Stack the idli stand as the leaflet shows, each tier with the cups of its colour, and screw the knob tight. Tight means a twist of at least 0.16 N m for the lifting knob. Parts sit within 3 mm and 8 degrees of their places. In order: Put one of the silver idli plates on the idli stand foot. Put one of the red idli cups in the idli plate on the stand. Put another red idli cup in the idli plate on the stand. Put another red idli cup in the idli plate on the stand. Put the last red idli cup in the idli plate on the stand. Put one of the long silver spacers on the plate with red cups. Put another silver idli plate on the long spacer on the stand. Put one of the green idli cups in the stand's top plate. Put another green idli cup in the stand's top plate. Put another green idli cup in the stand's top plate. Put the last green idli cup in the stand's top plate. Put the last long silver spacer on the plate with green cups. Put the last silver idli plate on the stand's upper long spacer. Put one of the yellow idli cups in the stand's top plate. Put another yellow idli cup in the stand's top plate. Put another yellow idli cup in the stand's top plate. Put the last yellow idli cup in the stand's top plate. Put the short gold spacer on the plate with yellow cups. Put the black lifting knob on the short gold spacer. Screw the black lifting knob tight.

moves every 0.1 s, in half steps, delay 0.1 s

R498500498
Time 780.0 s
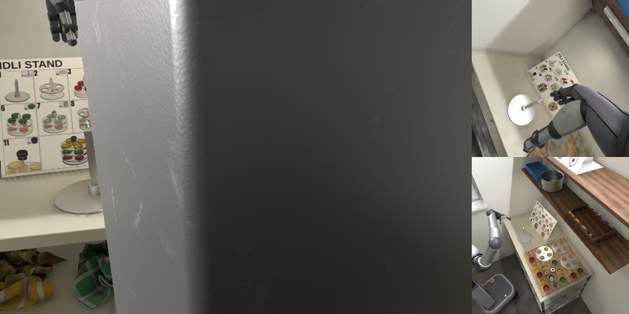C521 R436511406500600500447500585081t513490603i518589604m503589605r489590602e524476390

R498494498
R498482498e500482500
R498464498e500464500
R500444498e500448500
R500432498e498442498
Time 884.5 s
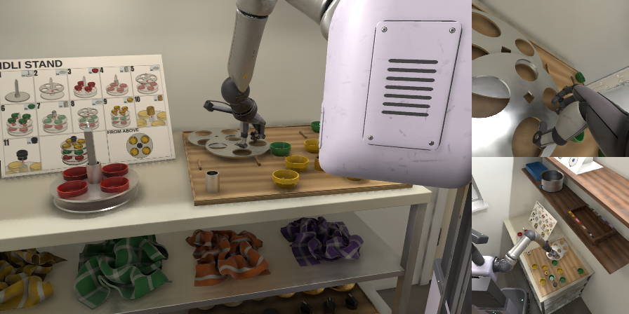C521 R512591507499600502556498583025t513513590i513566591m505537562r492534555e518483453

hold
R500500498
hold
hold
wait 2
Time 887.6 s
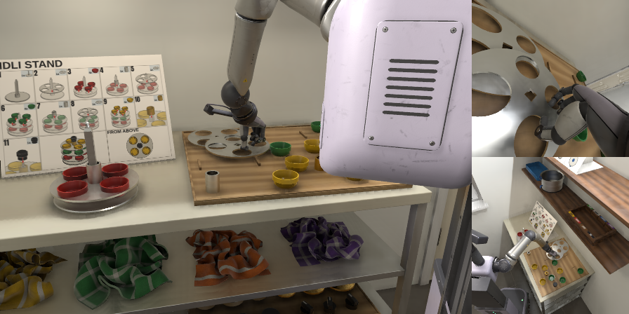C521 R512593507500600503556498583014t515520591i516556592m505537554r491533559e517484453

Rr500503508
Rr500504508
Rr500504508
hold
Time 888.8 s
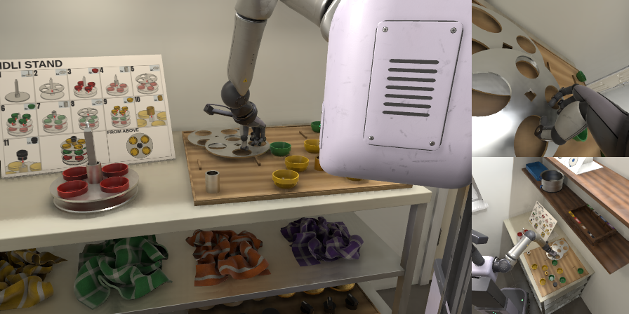C521 R512593507500600503556498583014t515520591i516556592m505537554r492529575e517484453

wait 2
R498496500505500507500
R498492500510500512500
R496488499513500517500
R498484498512500519500e476488477
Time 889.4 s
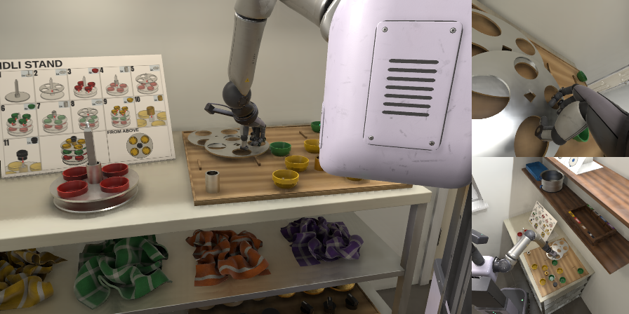C521 R511592507496600505556498583014t514520592i516556593m505537554r492529575e516484452

R499474496509500514500
R500464498
R500454498
R500450498
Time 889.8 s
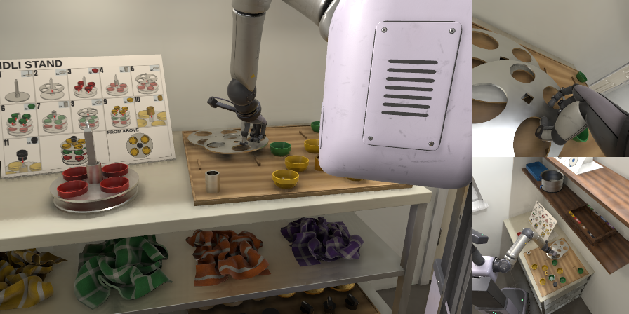C521 R511589507488599510556498583013t514520592i516556593m505537554r492529575e514481449

R500448498
R501450496
R500462498r500500504
hold
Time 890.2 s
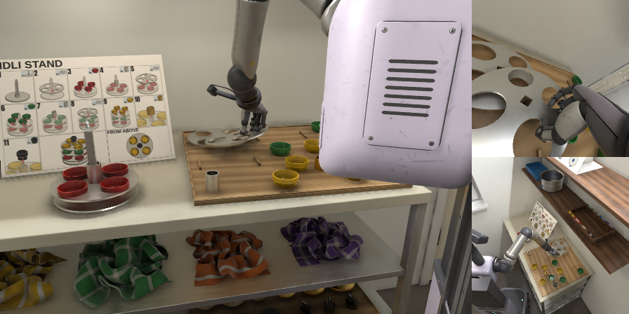C521 R511581507488599510556498583013t514520592i516555593m505537554r492529575e516475447

Rr500500504
Rr500501505
R500496498r500502506
Rr500504506
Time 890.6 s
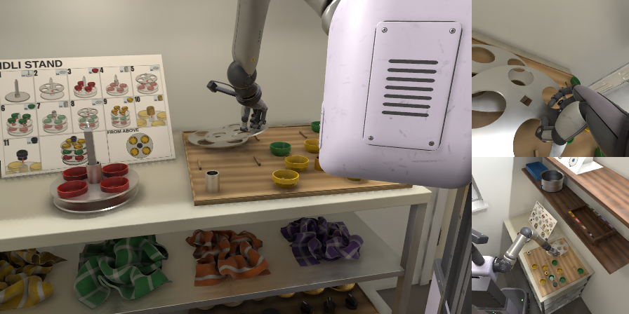C521 R511579507489599510556498583013t514520592i517555593m505537554r492528580e518473446

hold
hold
R490466490502498502500
R480436479502494502500
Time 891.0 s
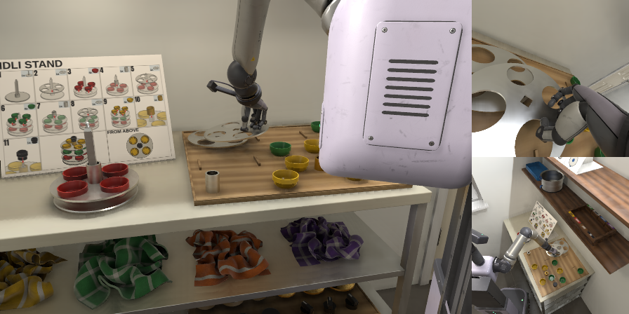C521 R511579507489599510556498583013t513521592i517555593m505537554r493530583e518473446

R459412463501488504500
R443410449501482504500
R427420438501476504500
R418432432501474504500
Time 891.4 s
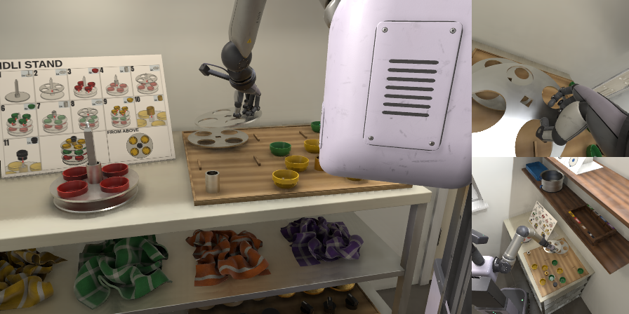C521 R504567502486599510551499586013t513521592i517555593m505537554r493530583e521464441

R411442426501472504500
R410448424499472506500e502466451
R406454421499470506500
R406458421499470506500
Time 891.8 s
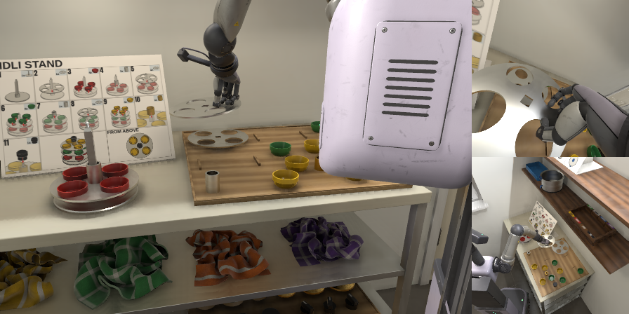C521 R490558490482598508537499593013t513521592i517555593m505537554r493530583e522457432

R404464421499470506500
R404468421499470506500
R403472418498470508500
R403476418498470508500
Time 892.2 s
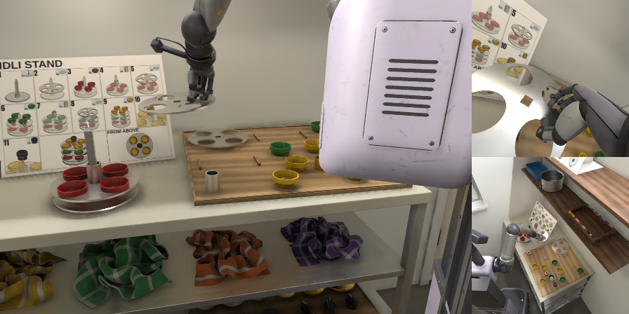C521 R474552478479598504521501598013t513521592i517555593m505537554r493530583e522454426

R401478418498472508500
R401482418499472506500e476506479
R401486418499472506500e472508478
R401490418499470506500e467512481
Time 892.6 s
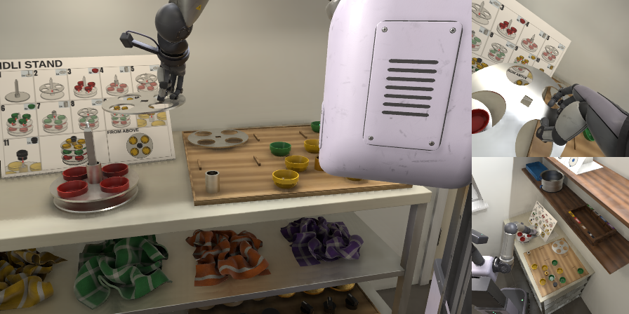C521 R458549465475597499505502600013t513521592i517555593m505537554r493530583e519454423

R401496418496470507500e464516484
R405504419496472507500e460522486
R417516429497476505500e456528485
R433526441497480505500
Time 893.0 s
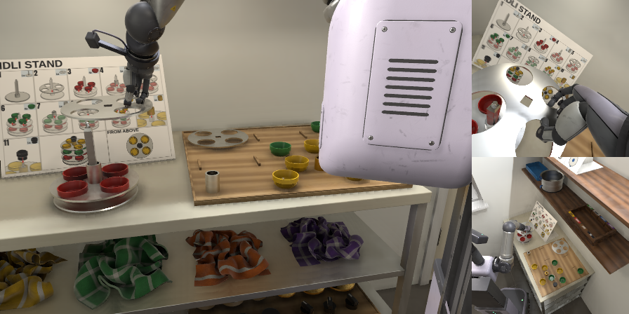C521 R442549452473596494489503599013t513521592i517555593m505537554r493530583e513456420

R459522463
R480512479
hold
hold
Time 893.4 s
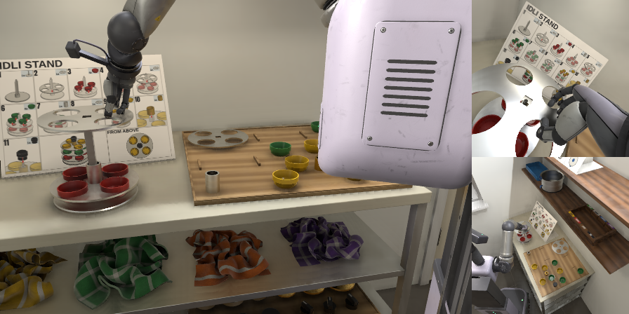C521 R435553446472596491482504598013t513521592i517555593m505537554r493530583e508460418

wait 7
R502498498
hold
hold
hold
R500498502501504496500
R497500504500508490500
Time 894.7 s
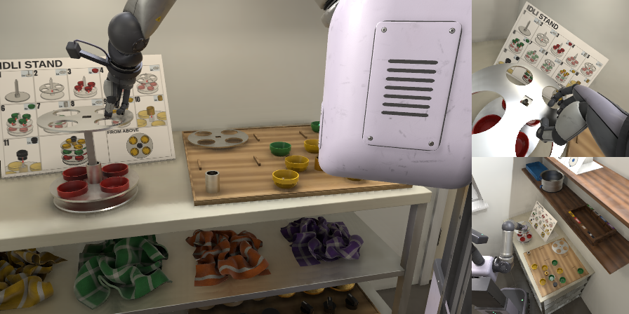C521 R435553446472595491482504598013t513521592i517555593m505537554r493530583e507460418

R497508504498510489500
R498516502498508491500
R500522500499504496500
R500522498
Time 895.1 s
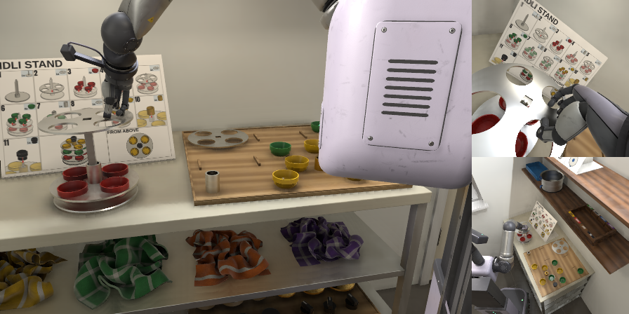C521 R435555447476597491486505599013t513521592i517555593m505537554r493530583e506462420

R500522498
R500520498
R502526498
R502534498
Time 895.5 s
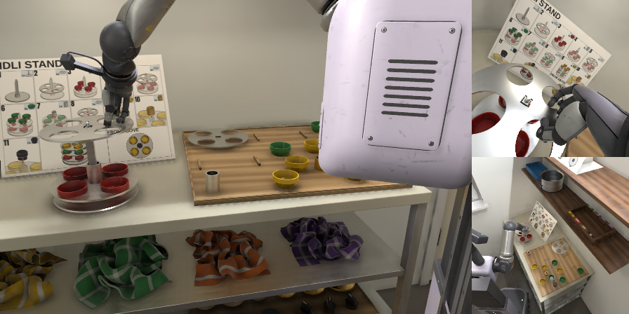C521 R434559447477597491487506599013t513521592i517555593m505537554r493530583e504465420

R502548498r499500503
R502560498r499499503e465534482
R502566498r499498502
R503568496r499500503
